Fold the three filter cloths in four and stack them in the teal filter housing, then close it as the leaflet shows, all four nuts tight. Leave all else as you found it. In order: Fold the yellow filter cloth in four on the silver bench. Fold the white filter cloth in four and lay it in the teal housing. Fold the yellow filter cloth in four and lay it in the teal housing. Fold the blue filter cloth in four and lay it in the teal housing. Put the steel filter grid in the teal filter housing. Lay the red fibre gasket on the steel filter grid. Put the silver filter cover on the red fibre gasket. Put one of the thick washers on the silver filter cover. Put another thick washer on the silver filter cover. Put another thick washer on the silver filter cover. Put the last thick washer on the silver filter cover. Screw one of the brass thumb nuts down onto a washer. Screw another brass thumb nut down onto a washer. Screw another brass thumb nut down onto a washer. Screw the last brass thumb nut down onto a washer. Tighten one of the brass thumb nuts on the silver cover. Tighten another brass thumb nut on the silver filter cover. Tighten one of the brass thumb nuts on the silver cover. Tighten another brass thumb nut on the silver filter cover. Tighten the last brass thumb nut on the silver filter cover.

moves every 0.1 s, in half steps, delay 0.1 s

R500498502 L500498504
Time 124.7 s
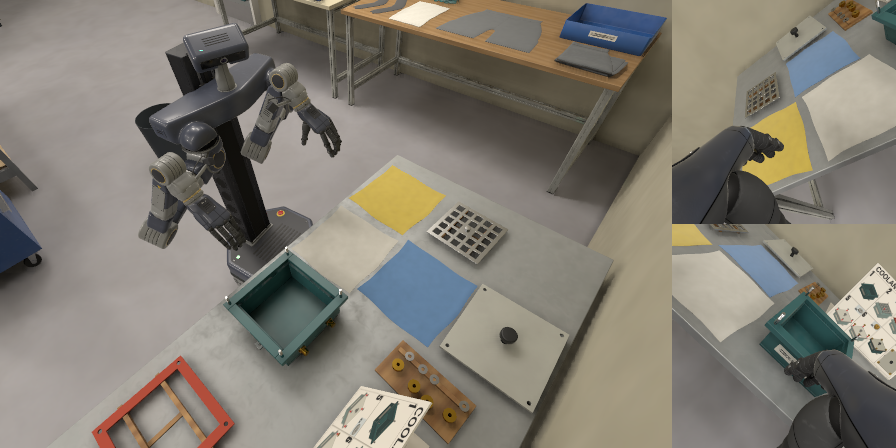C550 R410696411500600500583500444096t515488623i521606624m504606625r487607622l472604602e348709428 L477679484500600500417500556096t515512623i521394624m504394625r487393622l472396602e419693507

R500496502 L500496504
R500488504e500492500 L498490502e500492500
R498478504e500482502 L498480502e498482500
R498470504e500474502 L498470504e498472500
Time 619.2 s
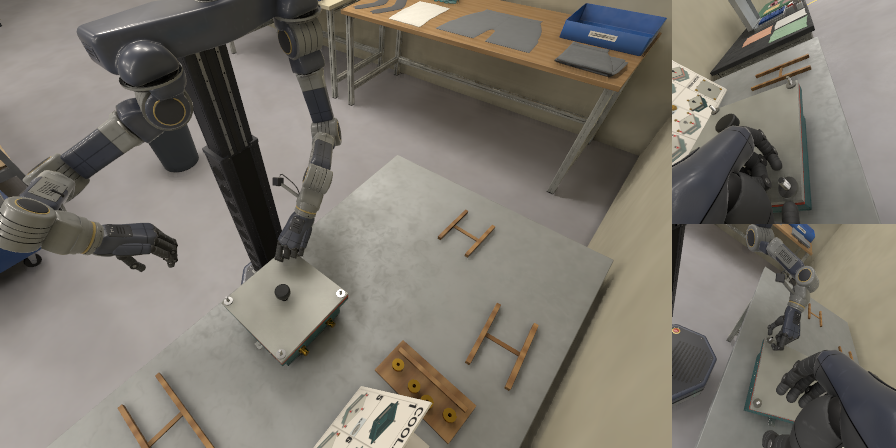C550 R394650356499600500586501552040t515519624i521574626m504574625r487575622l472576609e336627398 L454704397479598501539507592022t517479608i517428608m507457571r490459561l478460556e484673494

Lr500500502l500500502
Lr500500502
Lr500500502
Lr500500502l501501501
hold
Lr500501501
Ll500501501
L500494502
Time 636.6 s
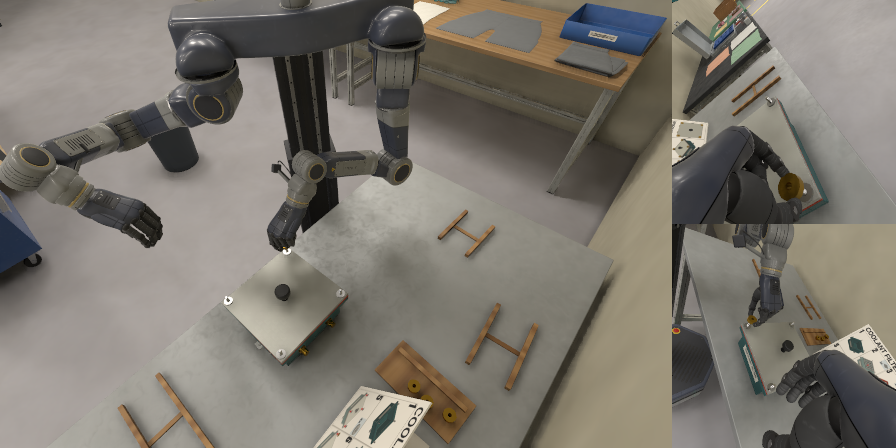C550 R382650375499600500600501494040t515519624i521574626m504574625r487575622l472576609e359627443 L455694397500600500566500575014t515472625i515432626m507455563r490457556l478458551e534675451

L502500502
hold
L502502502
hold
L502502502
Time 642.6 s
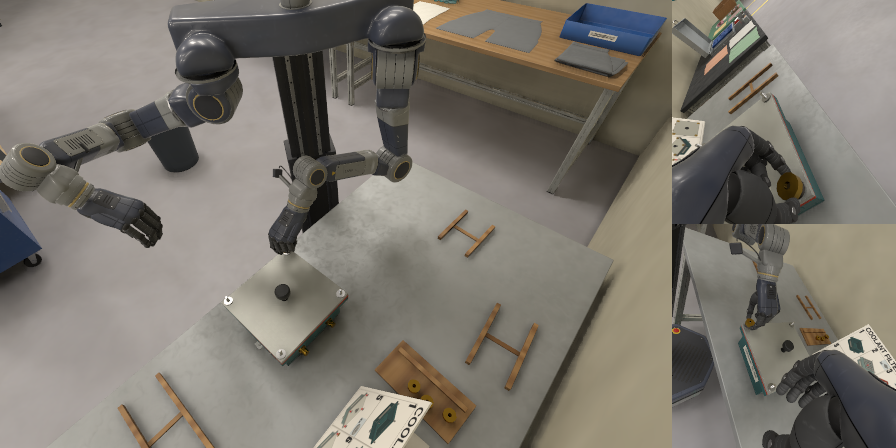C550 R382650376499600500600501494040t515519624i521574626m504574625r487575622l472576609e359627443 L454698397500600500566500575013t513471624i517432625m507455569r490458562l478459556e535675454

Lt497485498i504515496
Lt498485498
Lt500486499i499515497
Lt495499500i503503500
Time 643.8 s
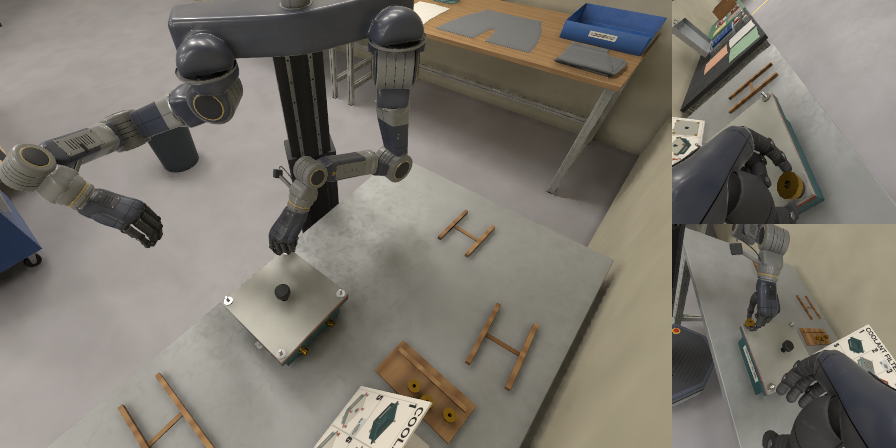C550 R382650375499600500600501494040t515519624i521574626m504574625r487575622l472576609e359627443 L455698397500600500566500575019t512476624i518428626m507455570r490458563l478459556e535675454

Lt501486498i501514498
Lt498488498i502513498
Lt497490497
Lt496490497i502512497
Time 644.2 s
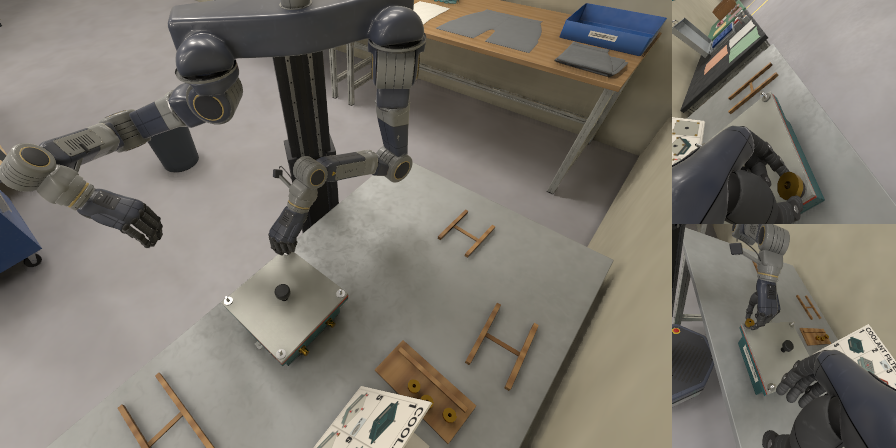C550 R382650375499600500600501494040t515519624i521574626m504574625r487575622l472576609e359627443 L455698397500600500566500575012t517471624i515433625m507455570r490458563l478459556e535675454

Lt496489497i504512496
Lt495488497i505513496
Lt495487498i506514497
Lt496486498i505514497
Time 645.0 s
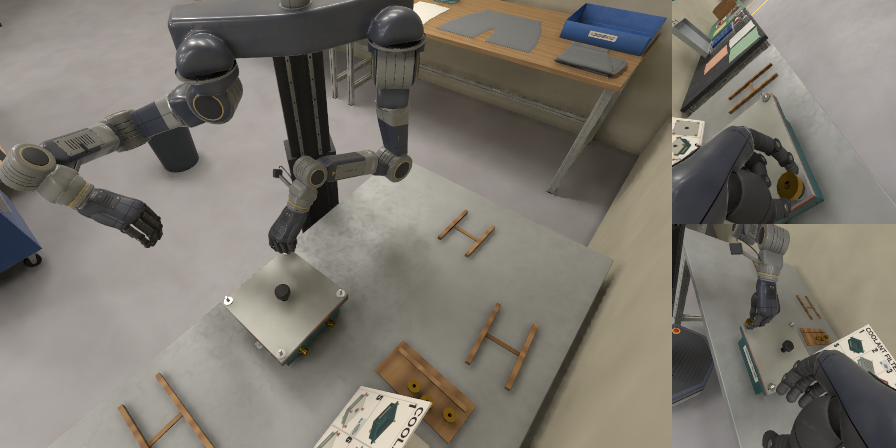C550 R382650376499600500600501494040t515519624i521574626m504574625r487575622l472576609e359627443 L455698397500600500566500575004t503465624i529437625m507455570r490458563l478459556e535675454

Lt494504500i503499500
Lt498505500i500497499
Lt506508500i494493499
Lt515509500i487491500
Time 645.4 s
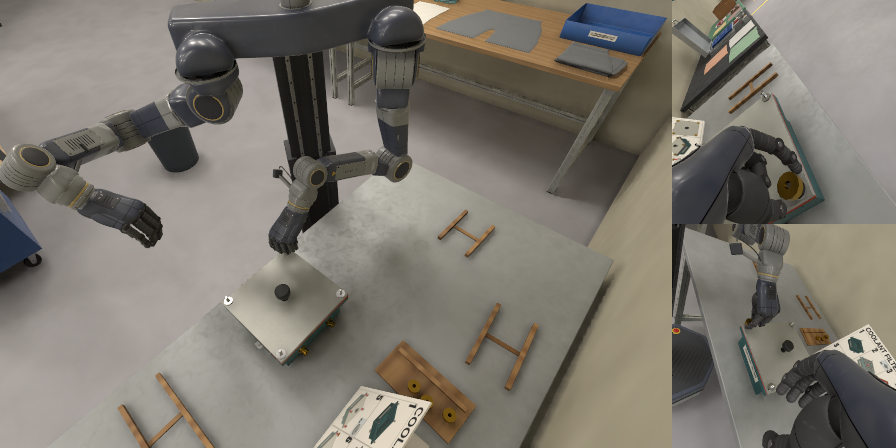C550 R382650375499600500600501494040t515519624i521574626m504574625r487575622l472576609e359627443 L455698397500600500566500575007t497468624i532436625m507455570r490458563l478459556e535675454

Lt518507500i484494500
Lt513502499i489499500
Lt506495499i495506499
Lt502488498i500512498
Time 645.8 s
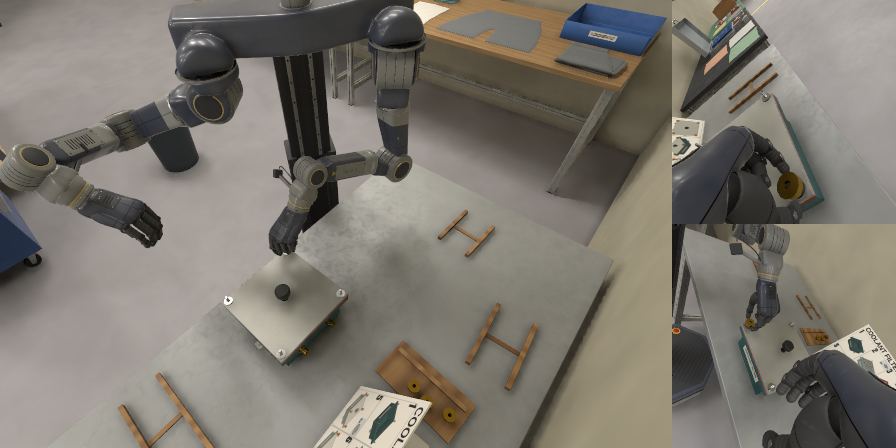C550 R382650375499600500600501494040t515519624i521574626m504574625r487575622l472576609e359627443 L455698397500600500566500575019t515476624i516428625m507455570r490458563l478459556e535675454

Lt500486498i501514498
Lt497489498i502513498
Lt497490498
Lt496489497i504513497
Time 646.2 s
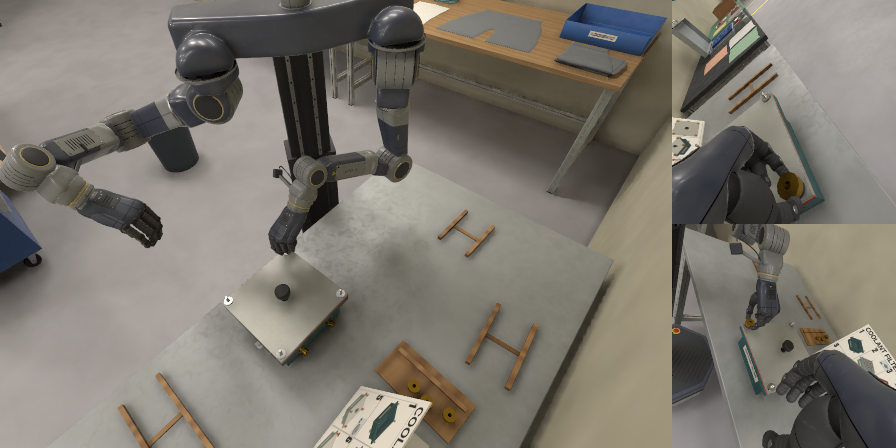C550 R382650375499600500600501494040t515519624i521574626m504574625r487575622l472576609e359627443 L454698397500600500566500575012t516470624i515432625m507455570r490458563l478459556e535675454

Lt495488497i505513496
Lt495487497i506514496
Lt495486497i505515496
Lt496485498i503515497
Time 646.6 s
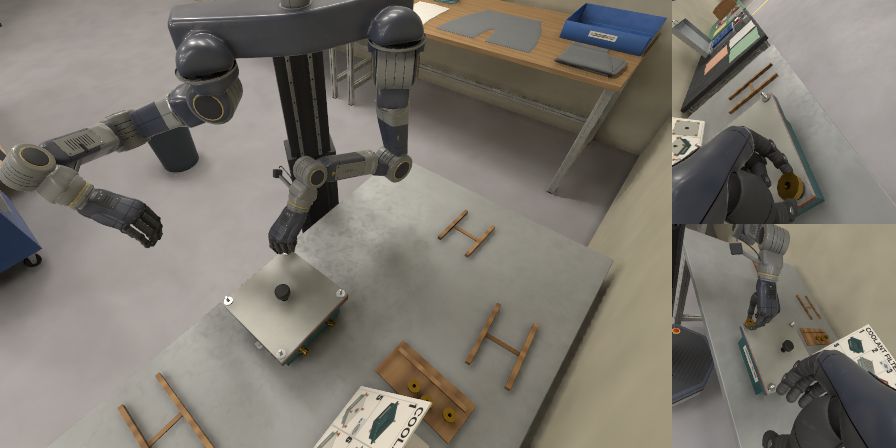C550 R382650375499600500600501494040t515519624i521574626m504574625r487575622l472576609e359627443 L454698397500600500566500575011t509469624i522433625m507455570r490458563l478459556e535675454

Lt498485498i501516496
hold
Lt496500500i504503499
Lt494503500i505500499
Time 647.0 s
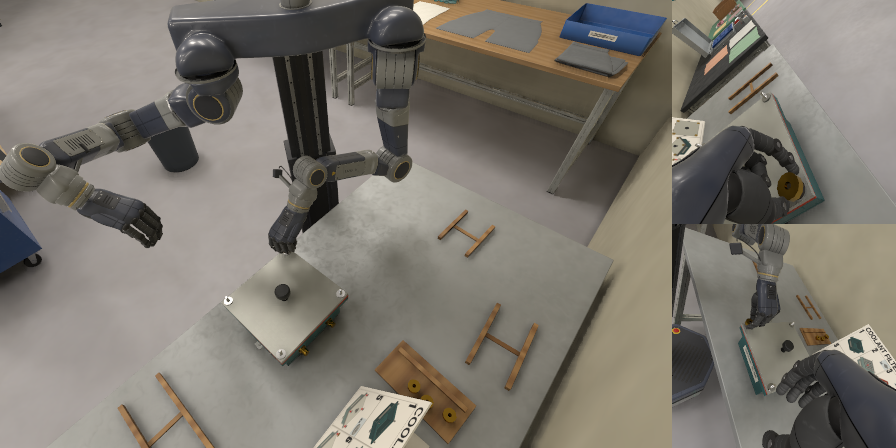C550 R382650375499600500600501494040t515519624i521574626m504574625r487575622l472576609e359627443 L454698397500600500566500575003t502464624i529437625m507455570r490458563l478459556e535675454

Lt495504500i503499499
Lt502507500i497495500
Lt511509500i489492500
Lt517508500i483492500
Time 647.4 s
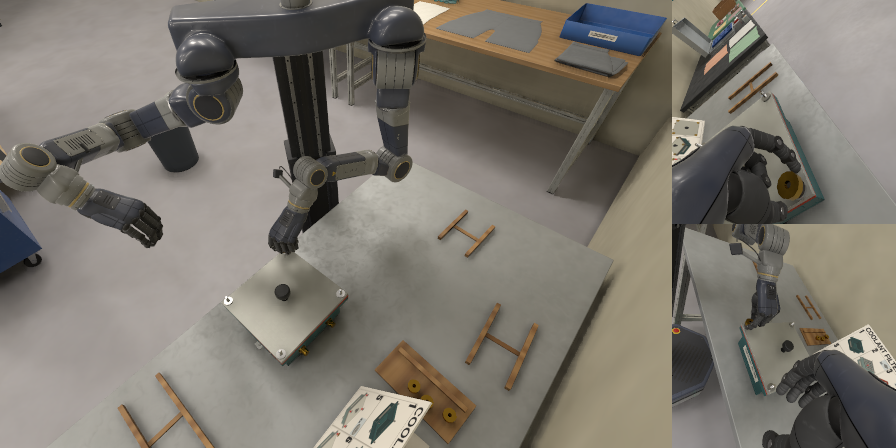C550 R382650375499600500600501494040t515519624i521574626m504574625r487575622l472576609e359627443 L455698397500600501566500575010t499470624i530433625m507455570r490458563l478459556e535675455

Lt515504500i486497500
Lt509498499i493503500
Lt504491498i499510499
Lt501487498i501514498
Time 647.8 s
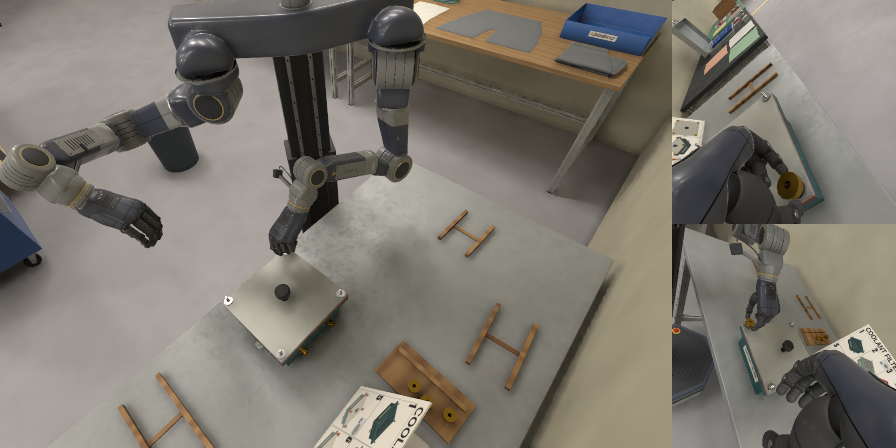C550 R382650375499600500600501494040t515519624i521574626m504574625r487575622l472576609e359627443 L455698397500600500566500575016t516474623i515430625m507455570r490458563l478459556e535675454

Lt498489498i502513498
Lt497490498i502513497
Lt497489498i504513497
Lt496489497i505513496
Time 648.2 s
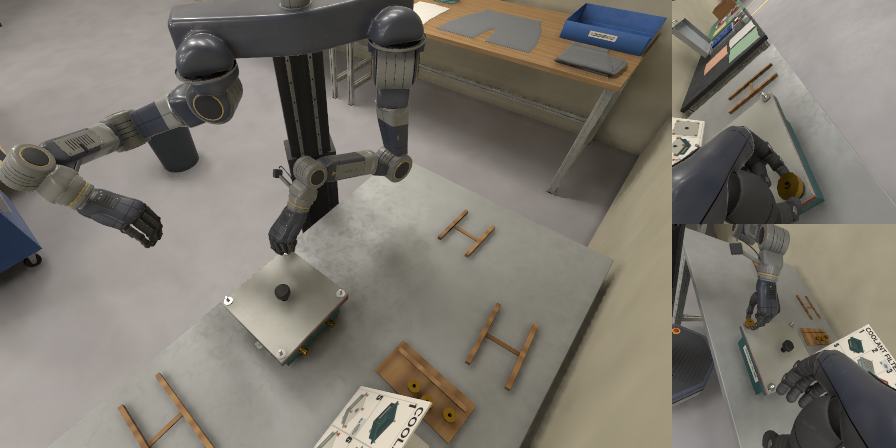C550 R382650375499600500600501494040t515519624i521574626m504574625r487575622l472576609e359627443 L454698397500600500566500575012t515471624i515432625m507455570r490458563l478459556e535675454

Lt495488497i505514496
Lt495486497i505514496
Lt496485498i504515497
Lt498485498i503516496
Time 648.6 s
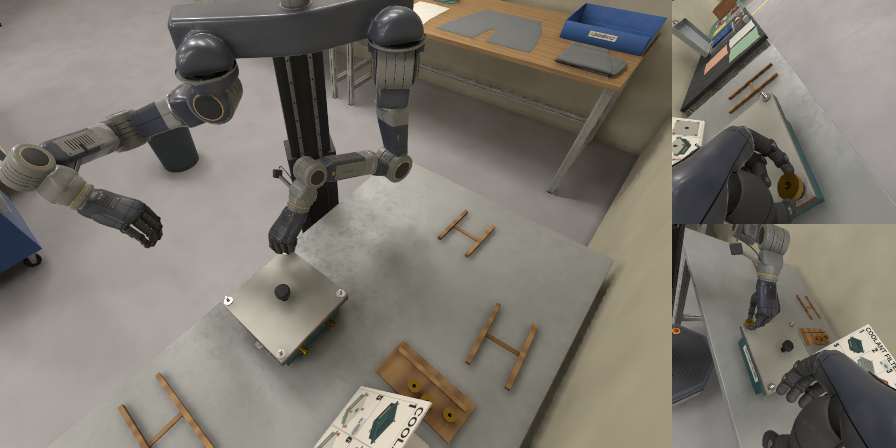C550 R382650375499600500600501494040t515519624i521574626m504574625r487575622l472576609e359627443 L454698397500600500566500575009t507468624i524433625m507455570r490458563l478459556e535675454

Lt500486498
Lt496499500i503504499
Lt495503500i503500500
Lt495504500i503499500
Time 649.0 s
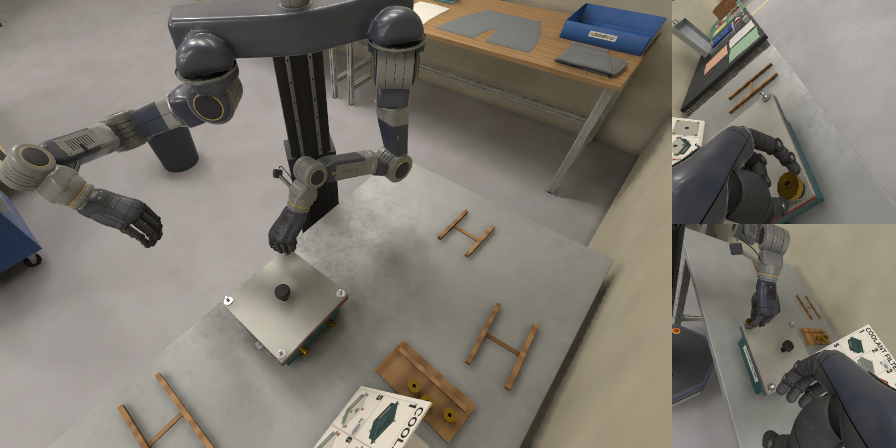C550 R382650375499600500600501494040t515519624i521574626m504574625r487575622l472576609e359627443 L455698397500600500566500575003t501464624i530437625m507455570r490458563l478459556e535675454

L502500502t499506500i499496500
Lt507508500i492493500
Lt515509500i485492500
Lt517506500i484495500
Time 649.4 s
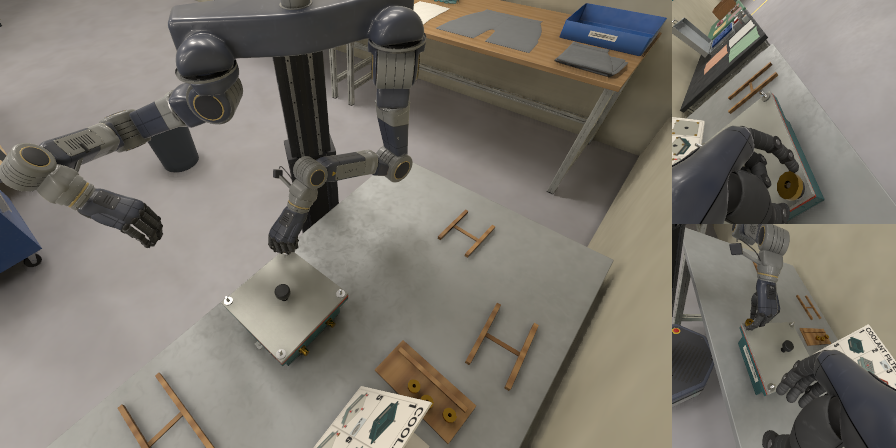C550 R382650375499600500600501494040t515519624i521574626m504574625r487575622l472576609e359627443 L455698397500600501566500575014t502472624i527431625m507455570r490458563l478459556e535675454

Lt512501500i490500500
Lt506493499i497507499
Lt502487498i501513498
Lt501487497i502514497
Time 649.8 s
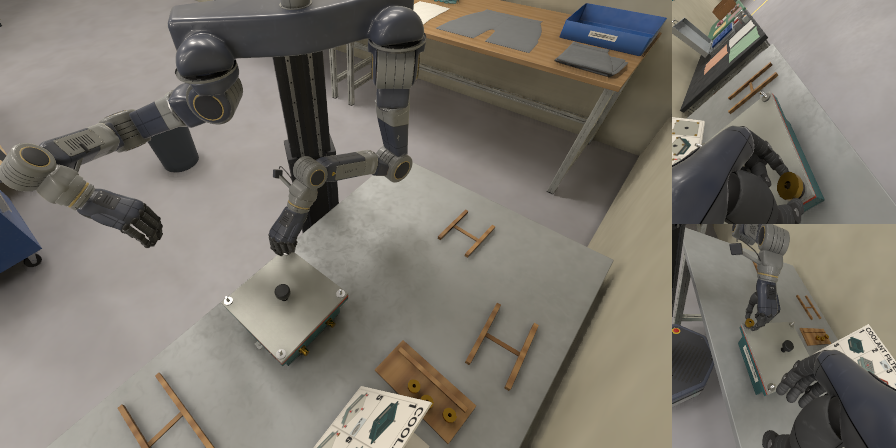C550 R382650375499600500600501494040t515519624i521574626m504574625r487575622l472576609e359627443 L455698397500600500566500575014t517472624i515431625m507455570r490458563l478459556e535675454

Lt497489497
Li503513497
Lt496489498i504513497
Lt495488498i505513497
Lt494487497i505514496
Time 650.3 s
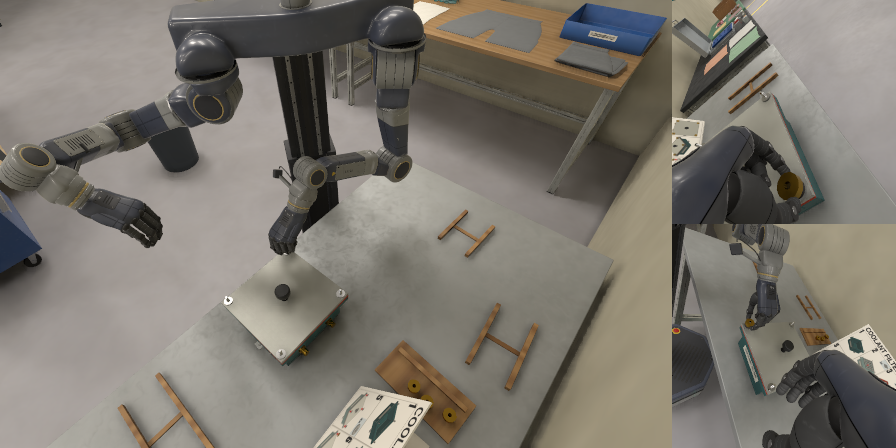C550 R382650376499600500600501494040t515519624i521574626m504574625r487575622l472576609e359627443 L454698397500600500566500575012t514471624i517432625m507455570r490458563l478459556e535675454

Lt495485497i505515496
Lt497485498i504516496
Lt499485498
Li498515496
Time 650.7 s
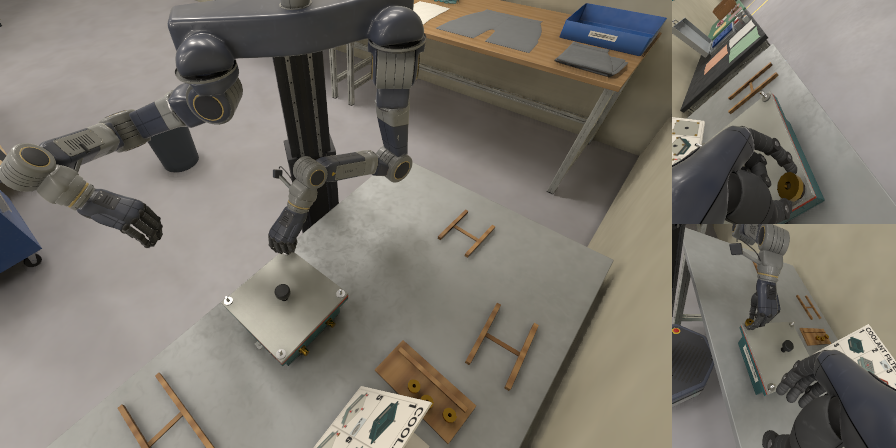C550 R382650375499600500600501494040t515519624i521574626m504574625r487575622l472576609e359627443 L454698397500600500566500575006t503466624i528435625m507455570r490458563l478459556e535675454

Lt496501500i503502500
Lt494504501i504500500
Lt497505500i502498499
Lt504508500i496494500
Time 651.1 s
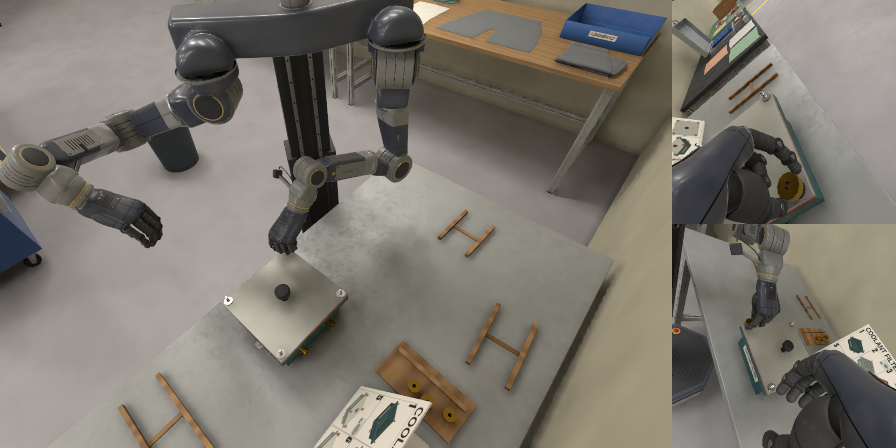C550 R382650375499600500600501494040t515519624i521574626m504574625r487575622l472576609e359627443 L455698397500600500566500575006t497467624i532436625m507455570r490458563l478459556e535675454

Lt513509500i488492500
Lt517508500i483493500
Lt514503500i487498500
Lt508496499i494505500
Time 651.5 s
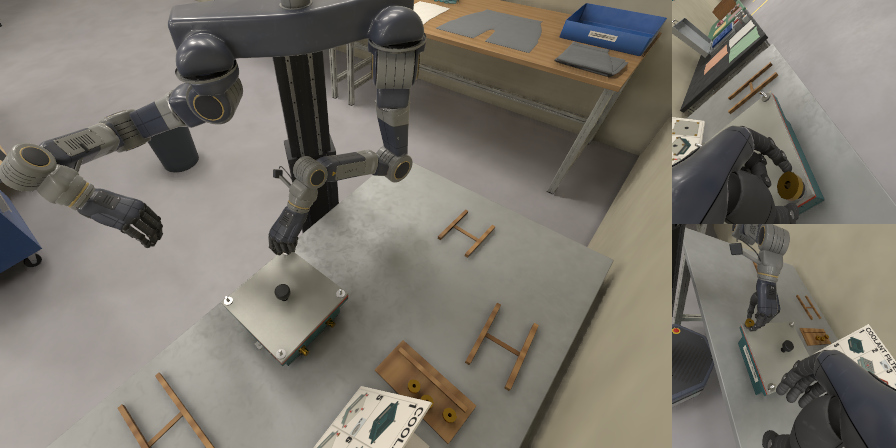C550 R382650375499600500600501494040t515519624i521574626m504574625r487575622l472576609e359627443 L455698397500600500566500575019t512475624i518428625m507455570r490458563l478459556e535675454

Lt503489498i500511499
Lt501486497i502514497
Lt498489497i502513497
Lt497489497
Lt496489497i503513497
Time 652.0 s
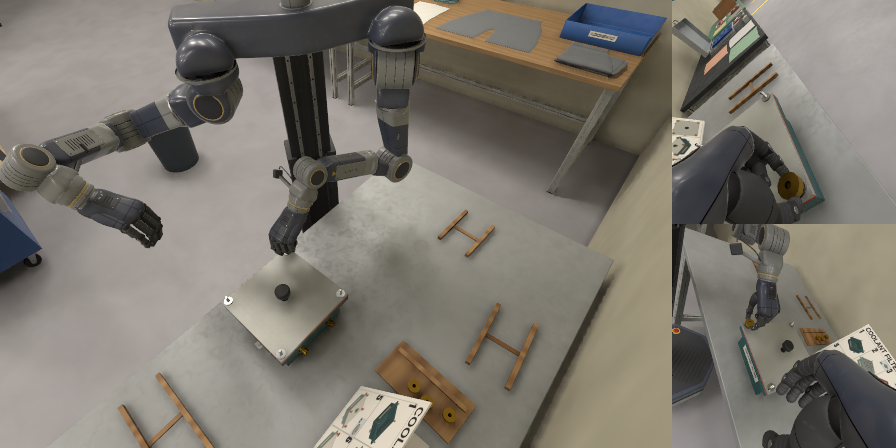C550 R382650375499600500600501494040t515519624i521574626m504574625r487575622l472576609e359627443 L455698397500600500566500575013t516471624i515432625m507455570r490458563l478459556e535675454

Lt496488497i505513496
Lt495487497i506514496
Lt496486498i506515497
Lt497485498i504515497
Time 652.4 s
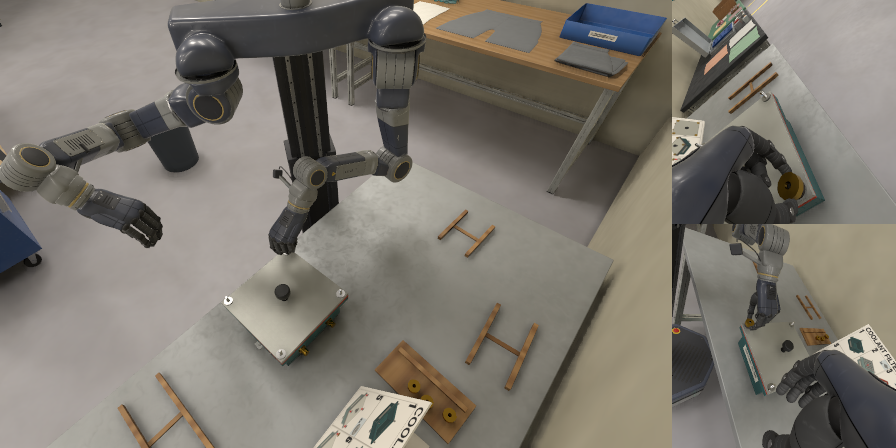C550 R382650375499600500600501494040t515519624i521574626m504574625r487575622l472576609e359627443 L455698397500600500566500575011t510470623i520433625m507455570r490458563l478459556e535675454

Lt500485498i502515496
Lt501486498i499515496
Lt497500500i503503499
Lt496504501i504500500
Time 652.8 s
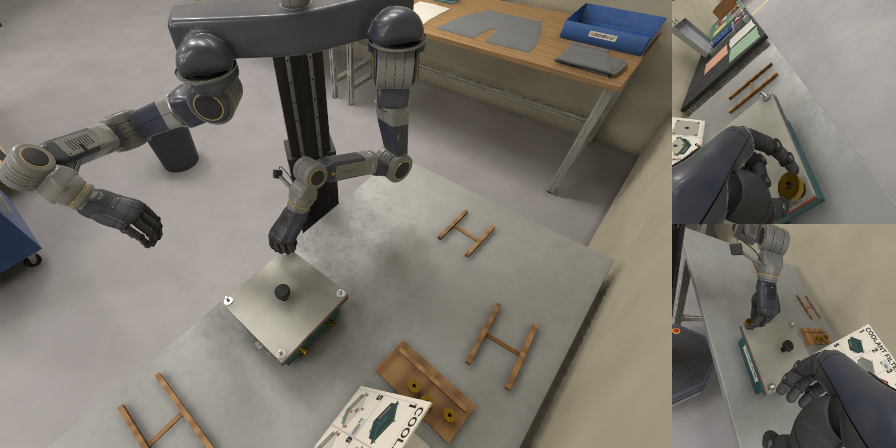C550 R382650375499600500600501494040t515519624i521574626m504574625r487575622l472576609e359627443 L455698397500600500566500575004t502464623i529436626m507455570r490458563l478459556e535675454

Lt496505501i503499500
Lt501507501i498496500
Lt509508500i490493500
L502500502t516508500i484492500
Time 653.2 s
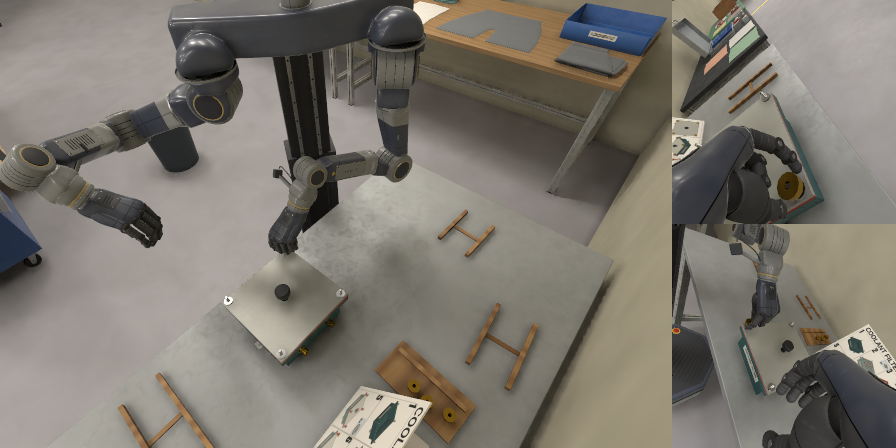C550 R382650376499600500600501494040t515519624i521574626m504574625r487575622l472576609e359627443 L455698397500600500566500575008t497468624i532435625m507455570r490458563l478459556e535675454

Lt517506500i486495500
Lt511500499i492501499
Lt505492498i498509498
Lt501487497i501514498
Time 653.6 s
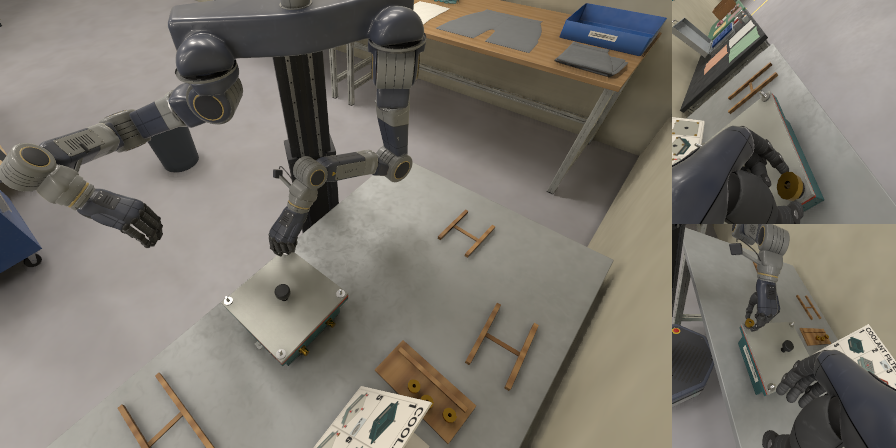C550 R382650375499600500600501494040t515519624i521574626m504574625r487575622l472576609e359627443 L455698397500600500566500575019t516475624i515428625m507455570r490458563l478459556e535675455

Lt498488498i502513498
Lt497489498
Lt496489497i503512497
Lt496488497i504513497
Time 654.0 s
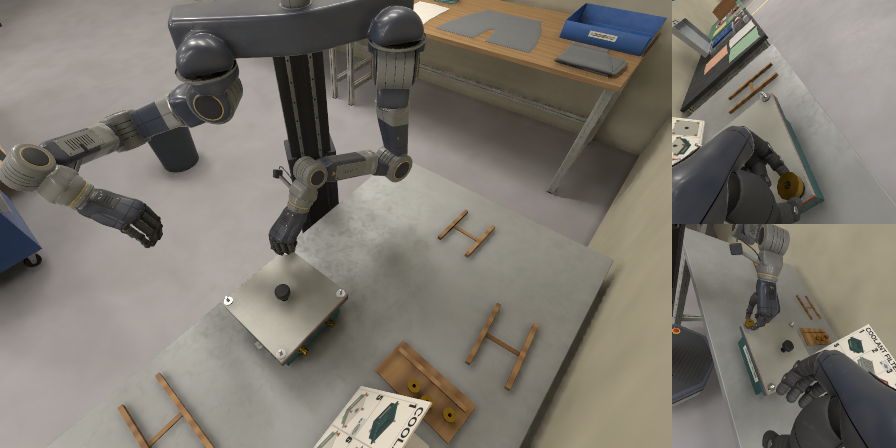C550 R382650375499600500600501494040t515519624i521574626m504574625r487575622l472576609e359627443 L455698397500600500566500575013t516471624i515432625m507455570r490458563l478459556e535675455

Lt496487497i505513496
Lt496486497i505514496
Lt496485498i504515497
Lt497485498i502515497
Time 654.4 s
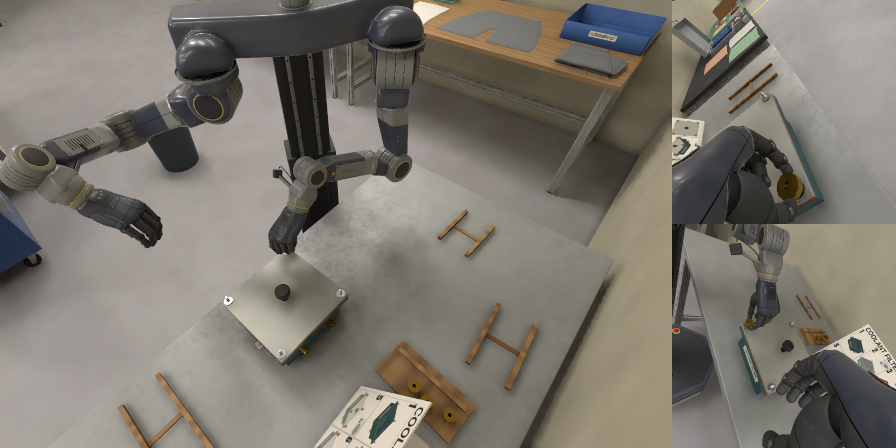C550 R382650375499600500600501494040t515519624i521574626m504574625r487575622l472576609e359627443 L454698397500600500566500575010t509470624i522434625m507455570r490458563l478459556e535675455

Lt499485498i500515496
Lt495498500i503503499
Lt495501500i504501499
Lt495504500i504499500
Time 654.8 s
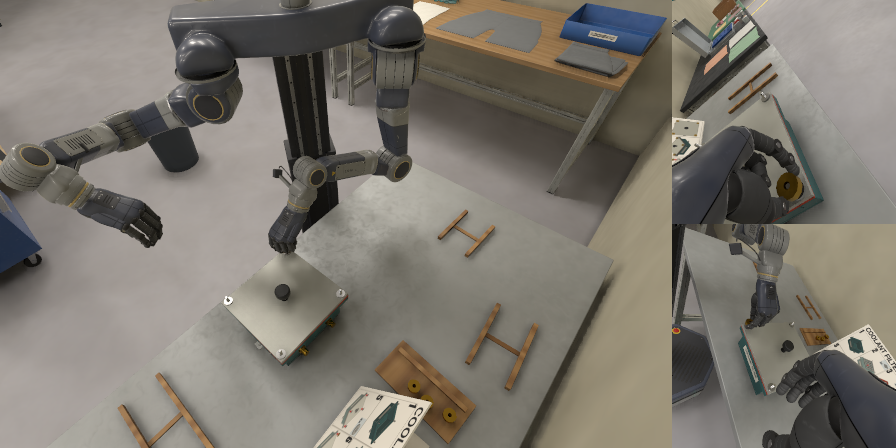C550 R382650376499600500600501494040t515519624i521574626m504574625r487575622l472576609e359627443 L454698398500600500566500575003t501464624i529438625m507455570r490458563l478459556e535675455

Lt499505500i501497500
Lt506508500i494493500
Lt514509500i486492500
Lt517507500i483494500
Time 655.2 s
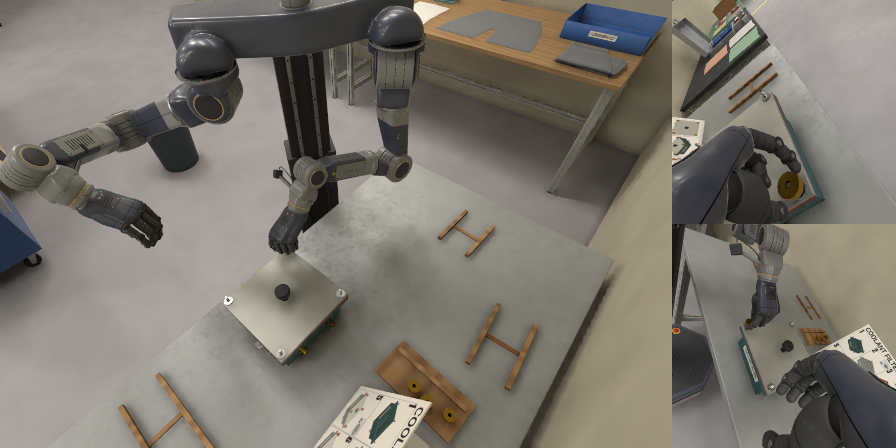C550 R382650375499600500600501494040t515519624i521574626m504574625r487575622l472576609e359627443 L455698397500600500566500575010t499469624i531434625m507455570r490458563l478459556e535675455

Lt513502500i489499500
Lt507495499i496506499
Lt503488498i501512498
Lt501486497i502514497
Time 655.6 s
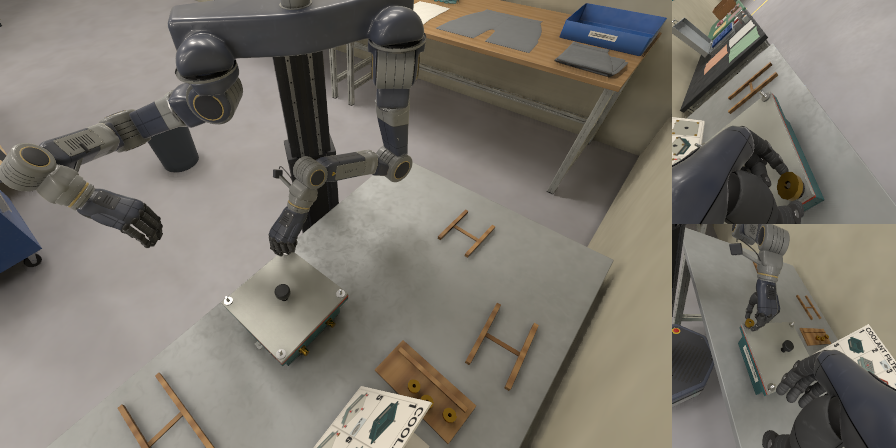C550 R382650375499600500600501494040t515519624i521574626m504574625r487575622l472576609e359627443 L455698397500600500566500575017t516474624i515430625m507455570r490458563l478459556e535675455

Lt497489498
hold
Lt495489497i503512497
Lt495488497i505513497
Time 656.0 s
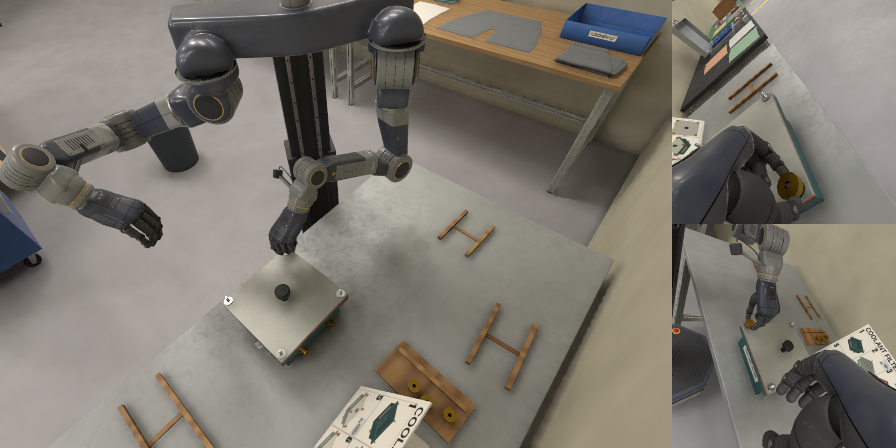C550 R382650375499600500600501494040t515519624i521574626m504574625r487575622l472576609e359627443 L455698397500600501566500575012t515470624i515433625m507455570r490458563l478459556e535675455

Lt495487497i506513497
Lt495486498i505514497
Lt497486498i504515497
Lt499485498i502515496
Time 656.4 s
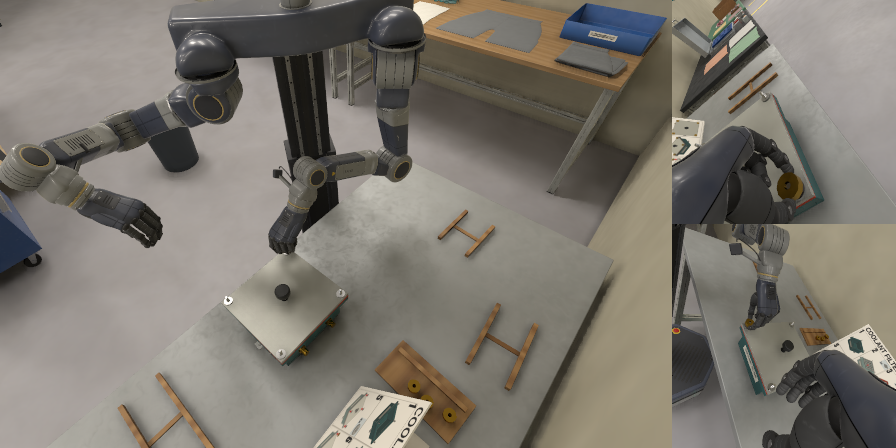C550 R382650376499600500600501494040t515519624i521574626m504574625r487575622l472576609e359627443 L454698397500600500566500575010t509469624i522433625m507455570r490458563l478459556e535675455

Lt500486498i499515496
Lt495500500i502502500
Lt494503500i504499500
Lt496505500i503498500
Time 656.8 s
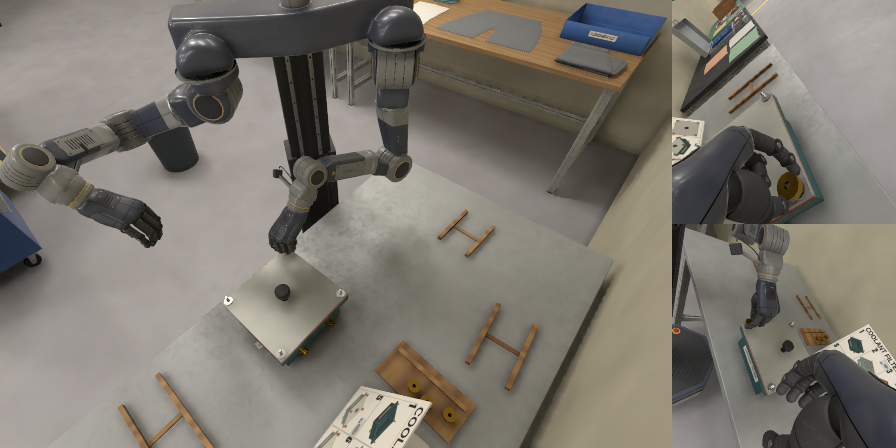C550 R382650376499600500600501494040t515519624i521574626m504574625r487575622l472576609e359627443 L454698397500600500566500575002t501464624i530438625m507455570r490458563l478459556e535675455

Lt502507500i497494500
Lt511509500i489492500
Lt517508500i484493500
Lt516504500i487497500
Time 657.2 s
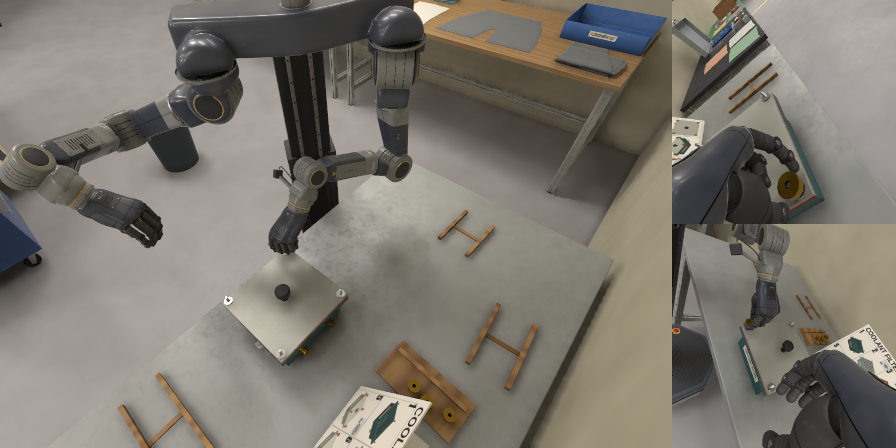C550 R382650375499600500600501494040t515519624i521574626m504574625r487575622l472576609e359627443 L455698397500600500566500575013t502471624i528432626m507455570r490458563l478459556e535675455

Lt509498499i493503499
Lt503491498i498510498
Lt501487497i501514497
Lt498489498i502513498
